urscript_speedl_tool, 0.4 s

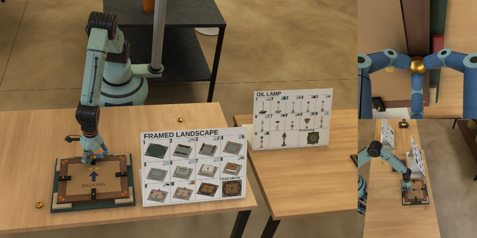R -266 1178 1026, 0 100 1, 42 0 91, 19, tips 0 -17 131, 15 8 131, -15 8 131. Base. Camera 1221, 5 67 74, 100 -8 0

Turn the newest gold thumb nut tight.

speedl(in_tool([0.000, 0.000, 0.000, 0.02, 0.00, 1.52]), a=5)
rq_move(248)
set_thumb([0.000, -0.002, 0.003])
set_index([0.003, 0.004, 0.004])
set_middle([-0.003, 0.002, 0.004])
set_base([0.000, 0.000, 0.000])
